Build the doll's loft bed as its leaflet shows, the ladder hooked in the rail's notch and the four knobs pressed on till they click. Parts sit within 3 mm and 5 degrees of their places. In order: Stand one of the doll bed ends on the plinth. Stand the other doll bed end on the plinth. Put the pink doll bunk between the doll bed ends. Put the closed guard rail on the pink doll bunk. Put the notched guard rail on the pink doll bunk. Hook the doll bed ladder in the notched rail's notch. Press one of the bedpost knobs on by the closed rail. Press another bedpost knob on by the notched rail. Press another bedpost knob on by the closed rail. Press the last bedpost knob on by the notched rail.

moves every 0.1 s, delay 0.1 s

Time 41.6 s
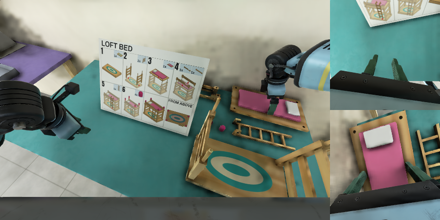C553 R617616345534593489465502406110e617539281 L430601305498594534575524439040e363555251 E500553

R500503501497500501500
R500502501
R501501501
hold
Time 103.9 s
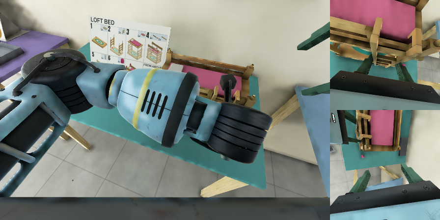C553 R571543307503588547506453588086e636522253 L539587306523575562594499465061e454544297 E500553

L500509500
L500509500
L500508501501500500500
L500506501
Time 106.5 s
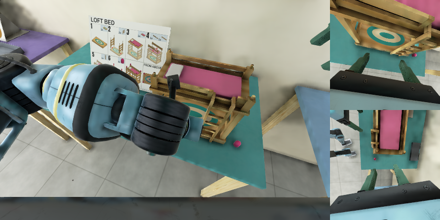C553 R570534305486596525507476597047e634520256 L508589301528585545592489463084e414548295 E500553

L443505508490499499500e436502474
L442500506491497500500e441497470
L441494506493495502500e448493468
L442488506495493503500e453488467
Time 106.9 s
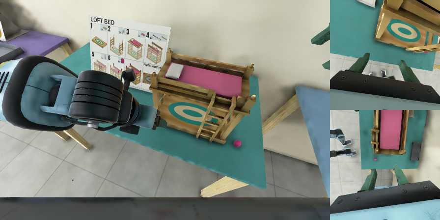C553 R570533305486596525507476597047e634520256 L486590303529589534593483467084e394548286 E500553

L444482504498491504500e461485468
L446478503500489505500e467484469
L449473502501488505500
L452470502502487506500
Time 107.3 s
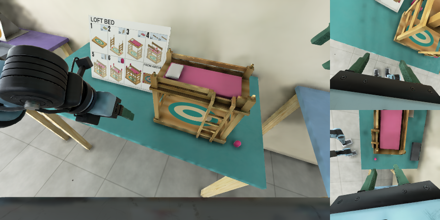C553 R570533305486596525507476597047e634520256 L462583305520592534597486479084e376542272 E500553

L454469502503487506500
L456470501503488506500
L462475501502490505500
L470480501502492505500
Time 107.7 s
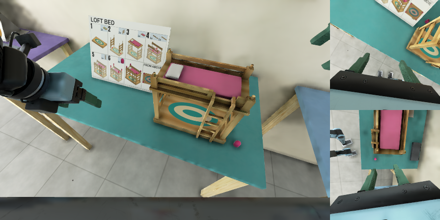C553 R570534305486596525507476597047e634520256 L440569306505591540600496499084e366536258 E500553

L480486501501494504500
L487491500501496502500
L493495500
L496497500500499501500
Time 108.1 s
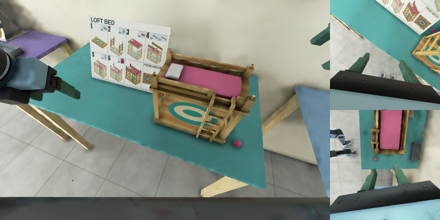C553 R570534305486596525507476597047e634520256 L432564306498591542600499506084e364534255 E500553

L498499501
hold
hold
hold
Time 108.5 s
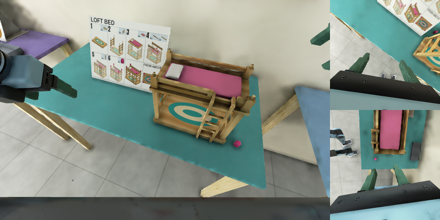C553 R570534305486596525507476597047e634520256 L431563306497591542600500507084e364534255 E500553

B504500502
B514501508
B528502517
B542503525
B552504532
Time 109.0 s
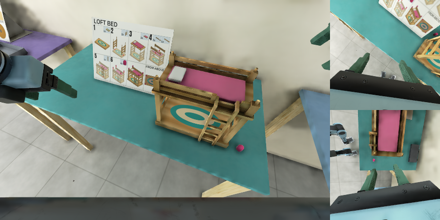C553 R570533305486596525507475597047e633520261 L431563306497591542600500507084e363535257 E500553

B558505536
B561505537
B559505536
B553505532
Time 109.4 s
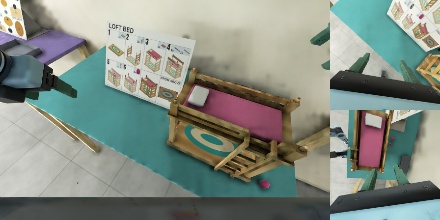C553 R570534305486596525507476597047e633520260 L431563306497591542600500507084e363534256 E500553

B544504527
B531502519
B516501511
hold
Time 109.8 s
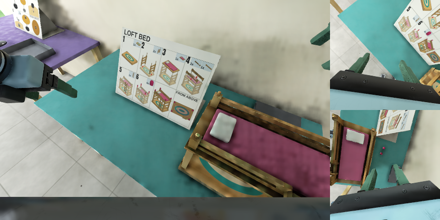C553 R570534305486596524507476597047e634519255 L431563306497591542600500507084e364534254 E500553

hold
hold
hold
hold
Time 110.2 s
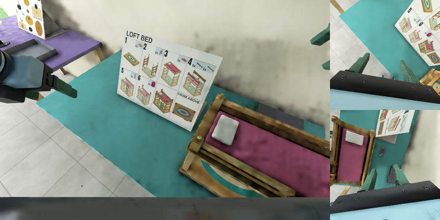C553 R570534305486596525507476597047e634520256 L431563306497591542600500507084e364534255 E500553

hold
hold
R499507501499500501500
R499516504499499503500
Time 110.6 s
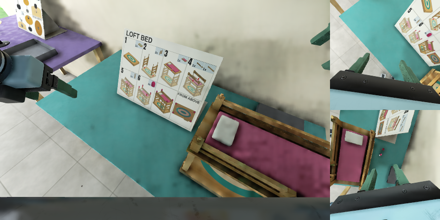C553 R570534305486596525507476597047e634520256 L431563306497591542600500507084e364534255 E500553

R499528507498498504500
R498537509497498506500
R496546511496497508500
R496552512495497508500
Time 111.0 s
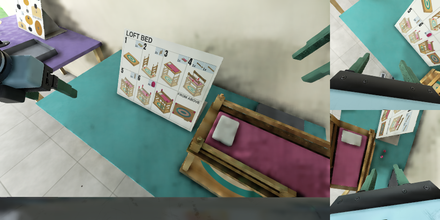C553 R569545308480596521506479598047e636525255 L431563306497591542600500507084e364534255 E500553

R496555513495497509500e505520495
R496555513495497509500e504518496
R497555513495497509500e501519500
R496555514495497509500e499520504
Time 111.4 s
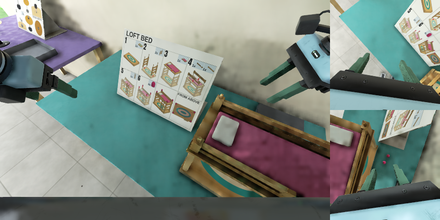C553 R567568313467594513504488599047e639534253 L431563306497591542600500507084e364534255 E500553

R495555514495498508500e497518507
R493555514496498505500
R489554514497499500500
R486551514497501495500
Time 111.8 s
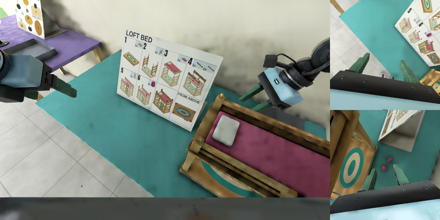C553 R565591319457590504501496600047e637542256 L431563306497591542600500507084e364534255 E500553

R486542512498502492500
R488532510498502492500
R491521507499502494500
R494513504500501496500
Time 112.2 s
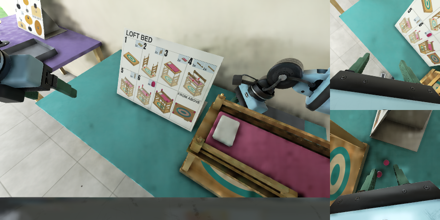C553 R559611324466594501502500600047e629549268 L431563306497591542600500507084e364534255 E500553

R497507502
R499504501500500499500
hold
hold
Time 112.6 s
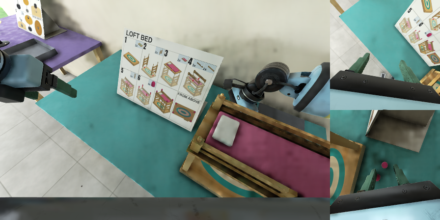C553 R558614325469595501503500600047e628550269 L431563306497591542600500507084e364534255 E500553

hold
R498506500500501499500
R497513500
R496518499e495502505
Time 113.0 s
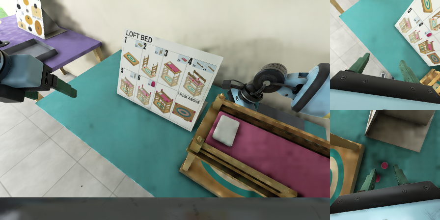C553 R557617325470595501504500600047e627551270 L431563306497591542600500507084e364534255 E500553

R495518500500501499500e495503505
R495515500
R496512499
R498507500
